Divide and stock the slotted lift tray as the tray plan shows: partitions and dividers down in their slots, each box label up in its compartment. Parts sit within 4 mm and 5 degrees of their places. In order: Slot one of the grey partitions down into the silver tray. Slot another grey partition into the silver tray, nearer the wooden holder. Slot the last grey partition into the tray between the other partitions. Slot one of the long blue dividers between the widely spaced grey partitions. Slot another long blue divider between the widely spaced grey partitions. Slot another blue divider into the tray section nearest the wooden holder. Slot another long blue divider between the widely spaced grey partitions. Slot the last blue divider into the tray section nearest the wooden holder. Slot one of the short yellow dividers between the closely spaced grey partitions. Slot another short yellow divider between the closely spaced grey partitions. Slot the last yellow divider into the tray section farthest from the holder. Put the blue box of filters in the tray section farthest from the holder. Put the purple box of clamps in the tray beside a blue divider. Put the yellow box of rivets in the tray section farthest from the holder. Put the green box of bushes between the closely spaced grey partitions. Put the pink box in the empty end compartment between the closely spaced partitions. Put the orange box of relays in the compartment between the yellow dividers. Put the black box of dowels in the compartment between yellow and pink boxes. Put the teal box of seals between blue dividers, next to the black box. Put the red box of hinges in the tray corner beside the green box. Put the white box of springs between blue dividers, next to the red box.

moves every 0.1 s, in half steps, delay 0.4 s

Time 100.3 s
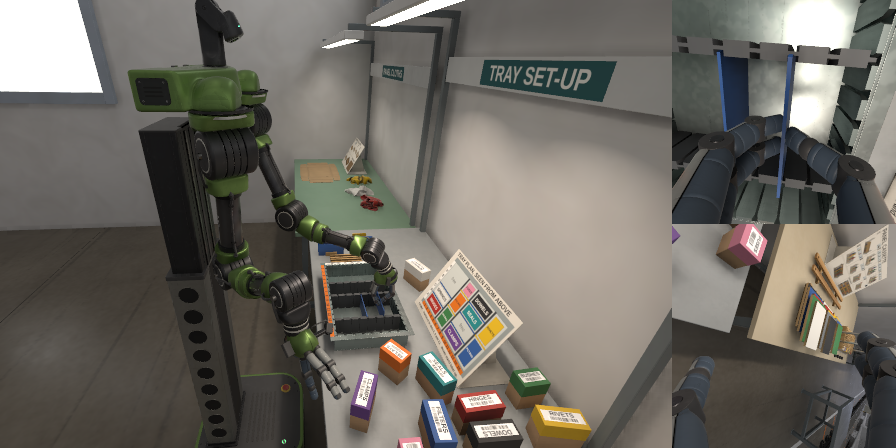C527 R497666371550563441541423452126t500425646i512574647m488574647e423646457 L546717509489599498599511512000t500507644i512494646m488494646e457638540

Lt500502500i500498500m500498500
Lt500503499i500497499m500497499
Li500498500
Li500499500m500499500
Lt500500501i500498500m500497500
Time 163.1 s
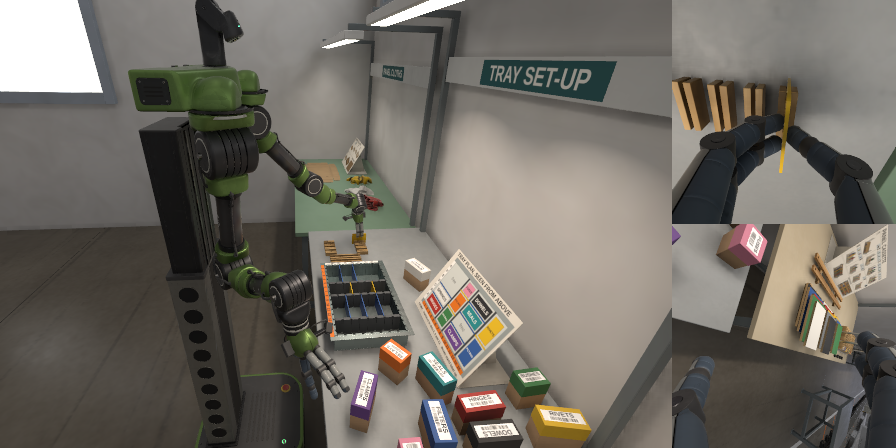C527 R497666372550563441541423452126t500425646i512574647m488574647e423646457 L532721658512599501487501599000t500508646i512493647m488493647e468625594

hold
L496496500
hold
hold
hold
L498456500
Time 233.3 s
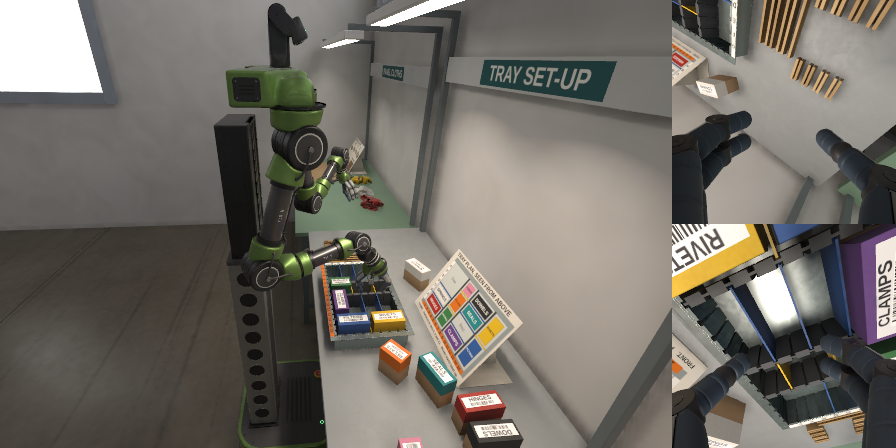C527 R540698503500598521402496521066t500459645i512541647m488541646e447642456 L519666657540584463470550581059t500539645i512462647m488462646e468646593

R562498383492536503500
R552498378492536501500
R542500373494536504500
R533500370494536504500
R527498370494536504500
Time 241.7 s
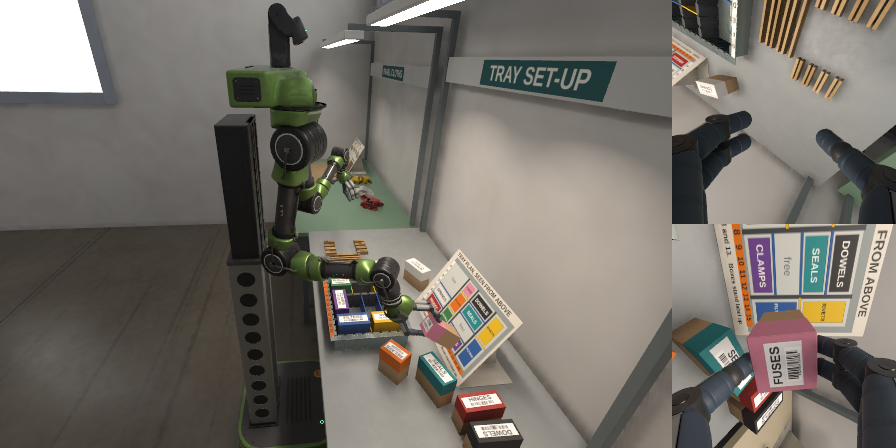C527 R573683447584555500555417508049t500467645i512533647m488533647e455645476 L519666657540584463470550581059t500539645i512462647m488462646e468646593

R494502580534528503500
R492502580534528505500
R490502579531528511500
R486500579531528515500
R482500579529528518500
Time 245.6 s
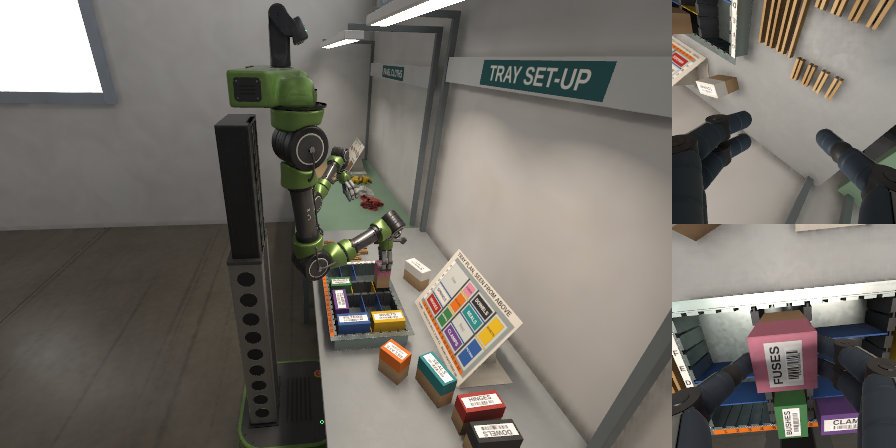C527 R550692538500600498513498401049t500467645i512533647m488533647e480647473 L519666657540584463470550581059t500539645i512462647m488462646e468646593

R498564498
R498548498
R498532498t500514497i500487497m500488497
R498516498t500505499i500496499m500496499
Rt500499500i500501500m500501500
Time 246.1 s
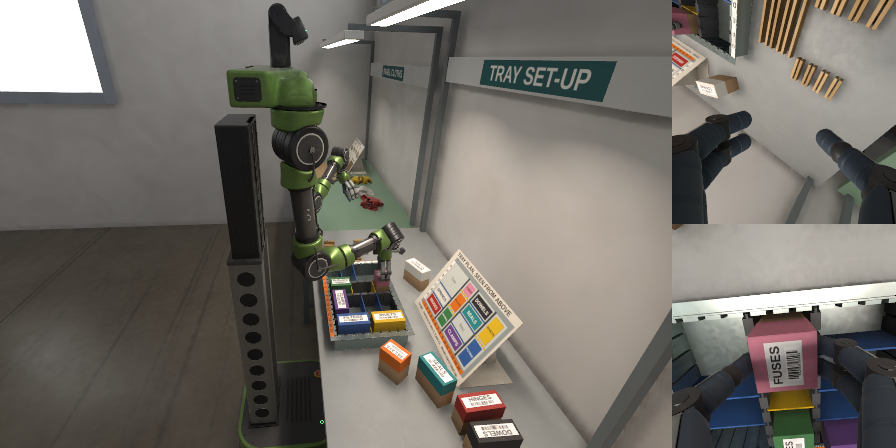C527 R550707538500600498513498401049t500467645i512533647m488533647e480647473 L519666657540584463470550581059t500539645i512462647m488462646e468646593

Rt500498500i500502500m500502500
Rt500497500i500503500m500503500
hold
Rt500498500
hold
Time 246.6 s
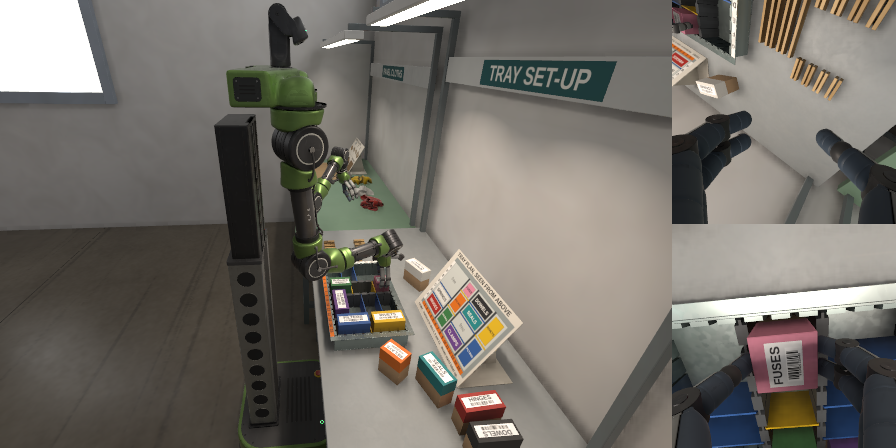C527 R550711538501600499513498401054t500465645i512536647m488536647e480647473 L519666657540584463470550581059t500539645i512462647m488462646e468646593

Rt500498500
Rt500499501
Rt500499501
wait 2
R498460498
R499426492500502500500t500496500i500504500m500504500
R499424462500510500500t500494500i500506500m500506500
R498450426500520500500
R498476398500528500500
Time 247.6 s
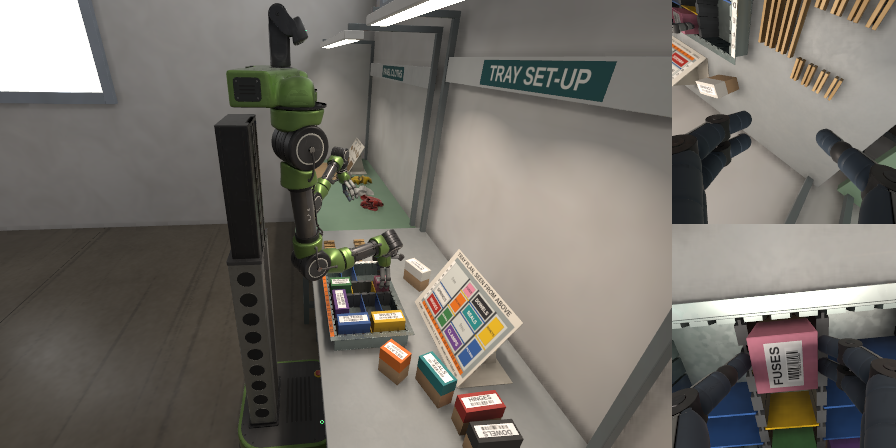C527 R550709538500600499513498401059t500462646i512537647m488537647e480647473 L519666657540584463470550581059t500539645i512462647m488462646e468646593

R497490383500532500500
R500496378500534500500
R500498376500536500500
R500500376500536500500
R500500378498534500500
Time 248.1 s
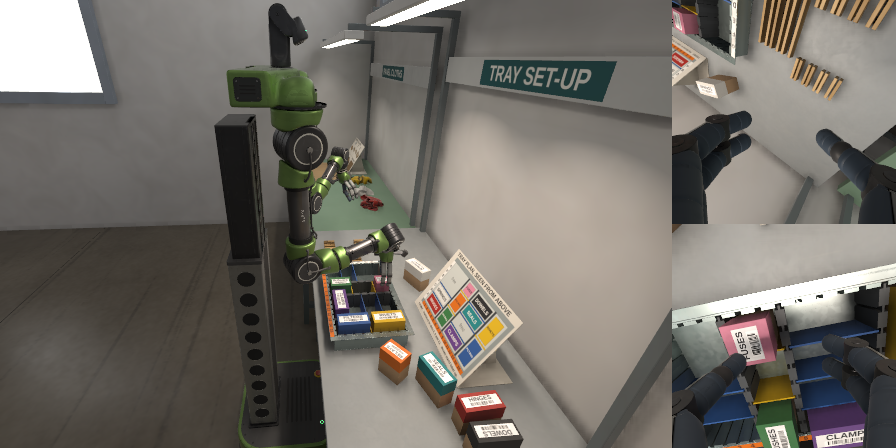C527 R550698522500600499497499400070t500456646i512543647m488543647e471647468 L519666657540584463470550581059t500539645i512462647m488462646e468646593

R500500378498534498500
R500500378498534498500
R498500375498536500500
R498500375498536500500
R500500376498534500500
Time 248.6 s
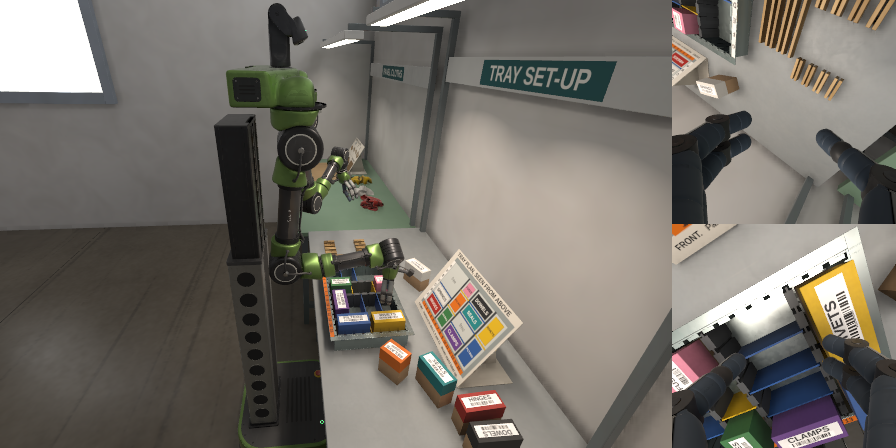C527 R550698494500600500470500405070t500456646i512543647m488543647e459646468 L519666657540584463470550581059t500539645i512462647m488462646e468646593

R500498376498534500500
R502498376498534500500
R500500378498534500500
R499510390498532500500
R500518406498526500500
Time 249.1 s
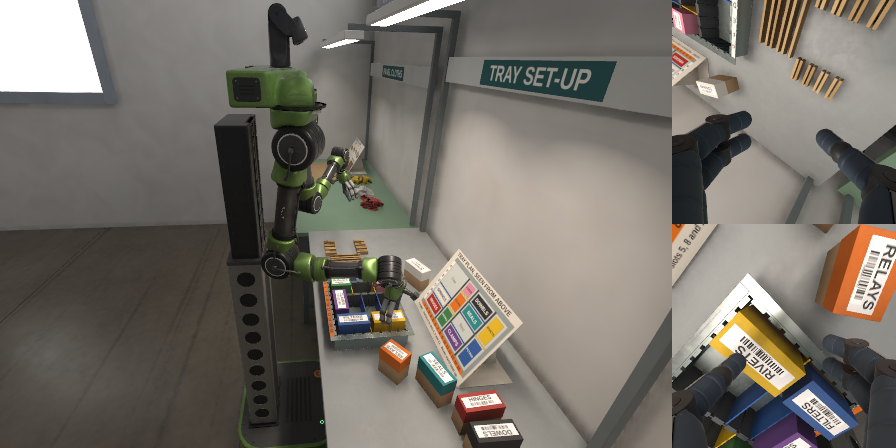C527 R550698466500600500445501416070t500456646i512543647m488543647e457646474 L519666657540584463470550581059t500539645i512462647m488462646e468646593

R501516440498516502500
R500508472
R499500492498502500500
hold
hold
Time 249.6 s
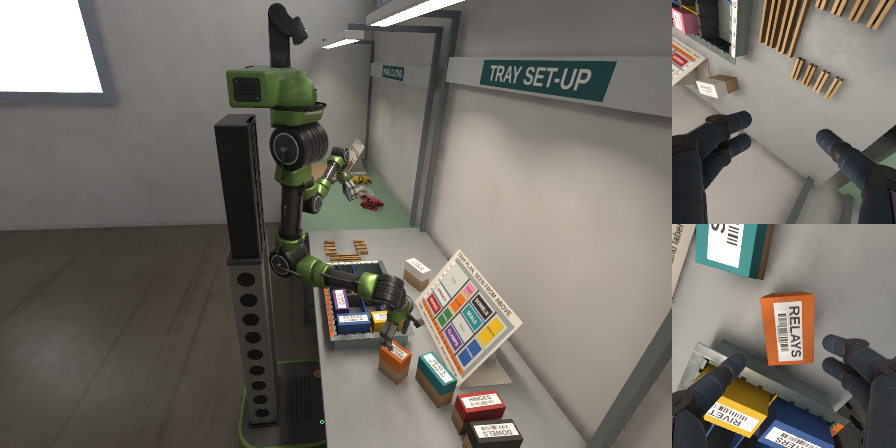C527 R550700443500600501428501431070t500456646i512543647m488543647e464647475 L519666657540584463470550581059t500539645i512462647m488462646e468646593

R498500500
hold
R500502500
hold
hold
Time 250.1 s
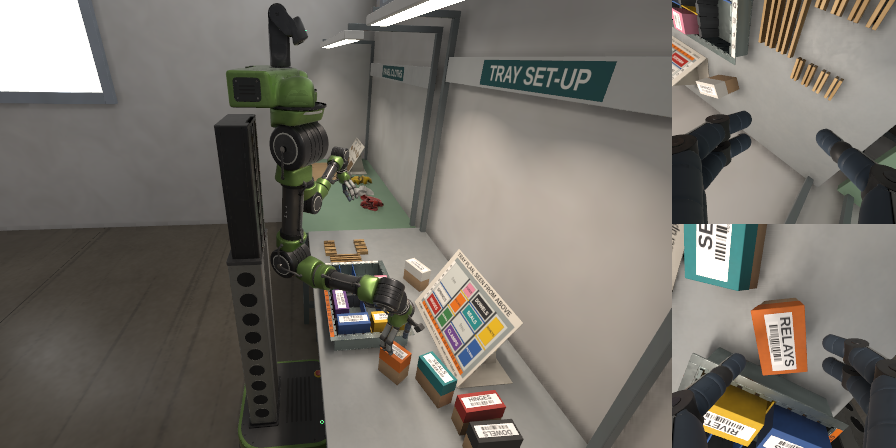C527 R550700442500600500427500431070t500456646i512543647m488543647e464647475 L519666657540584463470550581059t500539645i512462647m488462646e468646593

hold
R500518502
R500538504502498500500
R500552502
R500550500t500504500i500496500m500496500
R498538498t500505500i500495500m500495500
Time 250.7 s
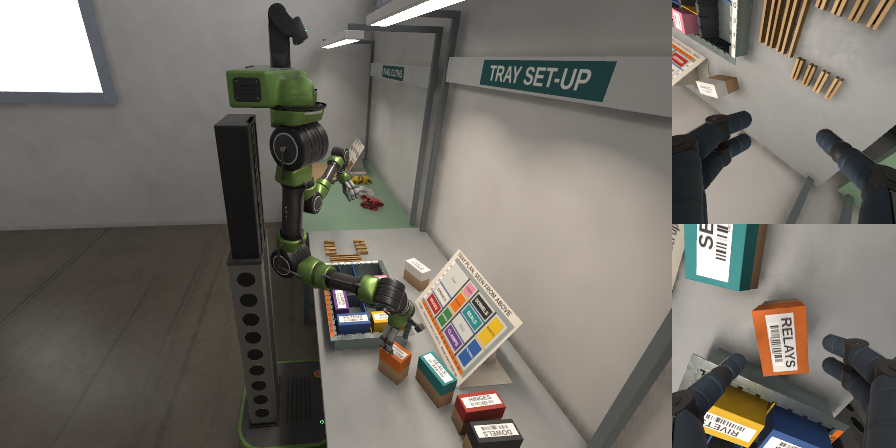C527 R551701443500600500427500431070t500456646i512543647m488543647e464647475 L519666657540584463470550581059t500539645i512462647m488462646e468646593

R498522500t500505500i500495500m500495500
R498510500t500505500i500495500m500495500
Rt500505500i500495500m500495500
Rt500505500i500495500m500495500
Rt500505500i500501500m500501500
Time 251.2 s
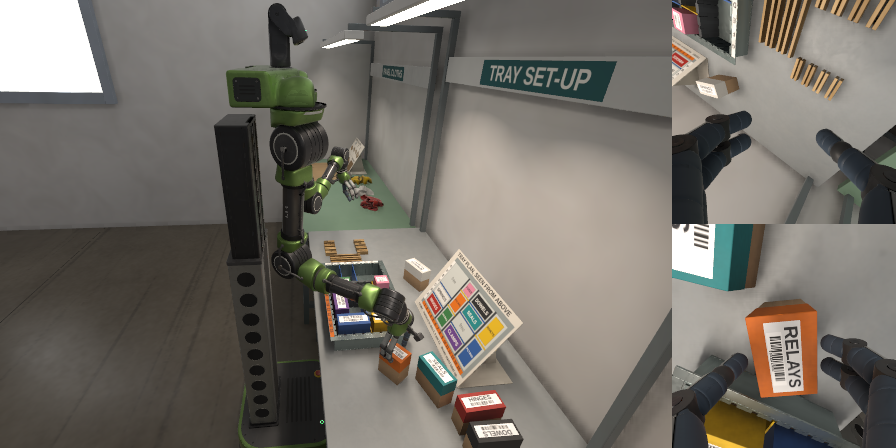C527 R551711443500600500428500431063t500459646i512540647m488540647e465647475 L519666657540584463470550581059t500539645i512462647m488462646e468646593

Rt500504499i500497499m500497499
Rt500512497i500490498m500491498
Rt500518495i500484497m500484497
Rt500519495i500483497m500484497
Rt500519495i500483497m500483497
Ri500483497m500483497
hold
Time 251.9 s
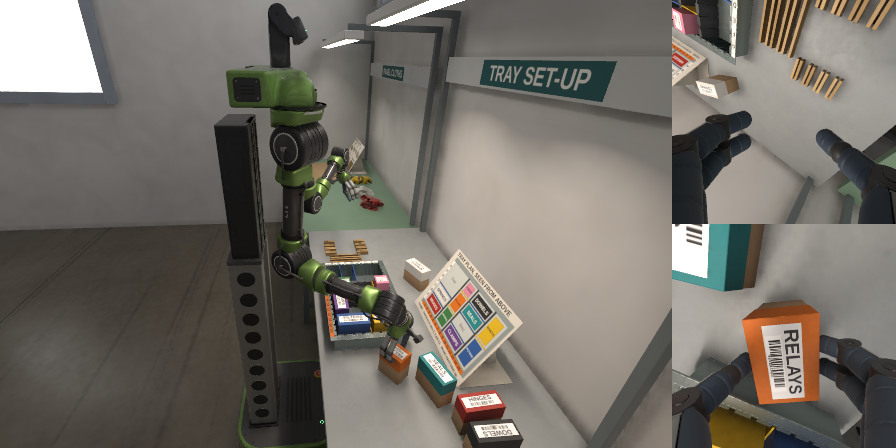C527 R551712443500600500428500431052t500466645i512536646m488536646e465647475 L519666657540584463470550581059t500539645i512462647m488462646e468646593

hold
R498496498
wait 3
R498456500
R498416500
R496388502
R493384507
R490394529500492500500
R485410555500484500500
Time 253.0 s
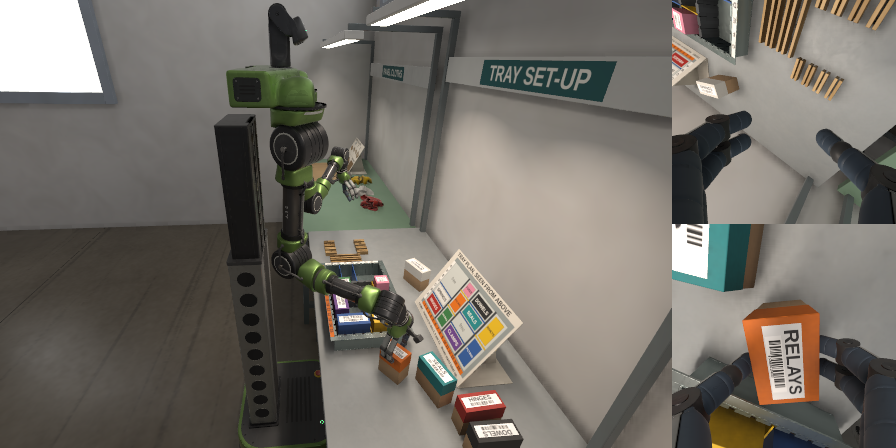C527 R551708443500600500428500431052t500466645i512535646m488535646e464647475 L519666657540584463470550581059t500539645i512462647m488462646e468646593

R479442587500474502500
R473466608500468502500
R470484620500464502500
R470488624502462500500
R470492624502462500500
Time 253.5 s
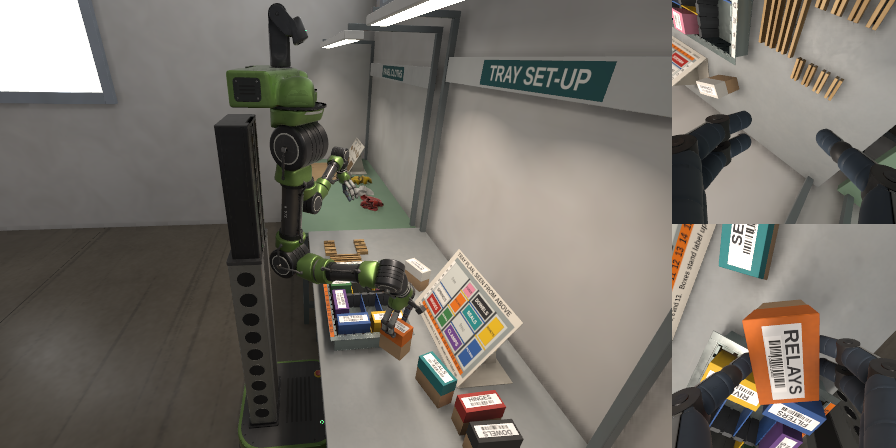C527 R549684450501600500432500426052t500466645i512535646m488535646e461646475 L519666657540584463470550581059t500539645i512462647m488462646e468646593

R470492624502464500500
R470492622502464500500
R470492624502464500500
R470492624502462500500
R470492624502462500500
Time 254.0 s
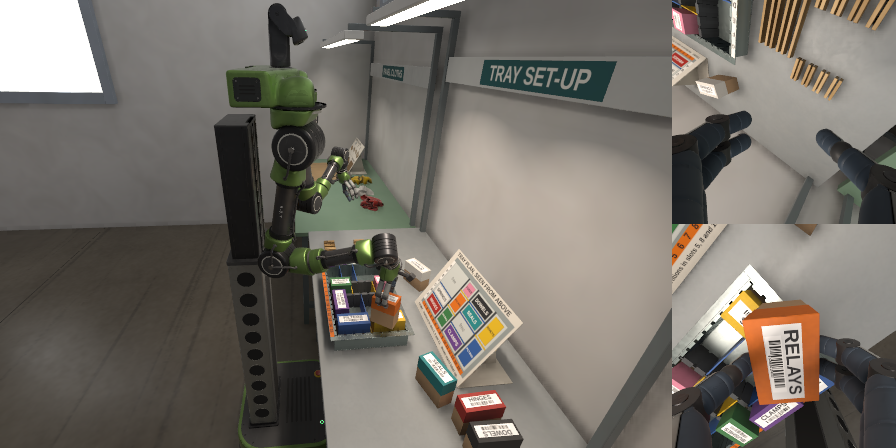C527 R543681478500600499456499410052t500466645i512535646m488535646e452645471 L519666657540584463470550581059t500539645i512462647m488462646e468646593

R470492624502462500500
R470490626502464500500
R470492626502464500500
R470496622504466500500
R478514597504472500500
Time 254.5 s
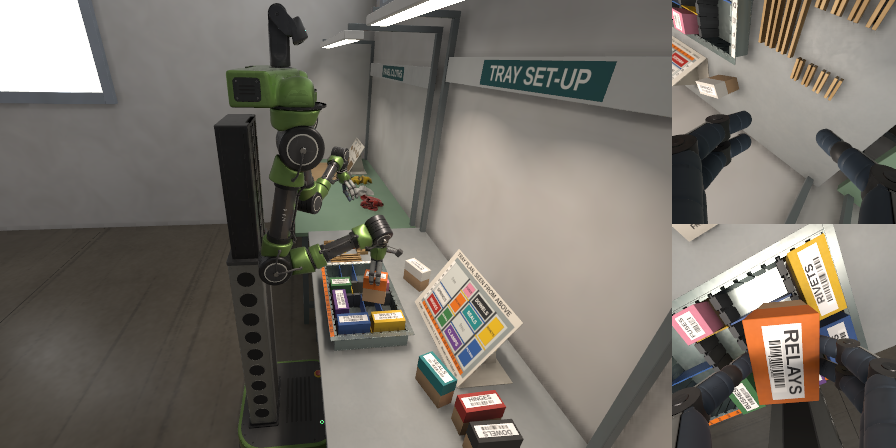C527 R537679506500600498484498401052t500466645i512535646m488535646e456646462 L519666657540584463470550581059t500539645i512462647m488462646e468646593

R485538567502480500500
R491558533
R495564512502496500500
R498544500
R498520498
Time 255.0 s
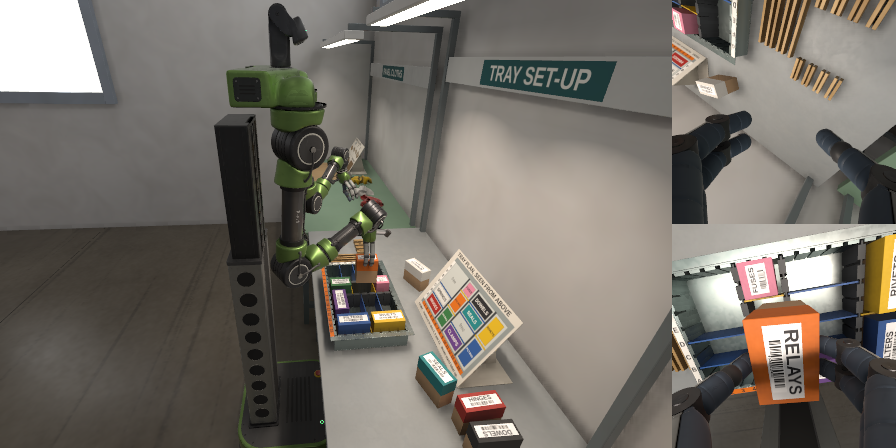C527 R531680532500600498510498400052t500466645i512535646m488535646e468647464 L519666657540584463470550581059t500539645i512462647m488462646e468646593

hold
hold
hold
R498504500502498500500
R498512500
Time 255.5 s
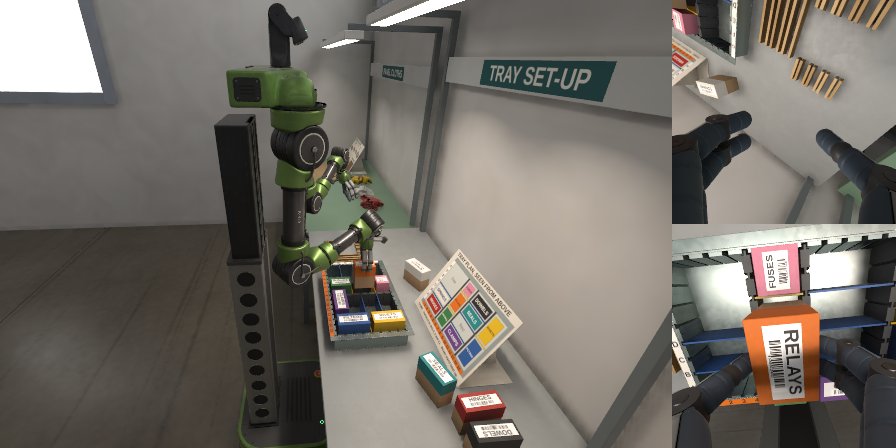C527 R530690535500600498513498401052t500466645i512535646m488535646e467647463 L519666657540584463470550581059t500539645i512462647m488462646e468646593

R498526500
R498536498
R498552498
R498562498
R498566498
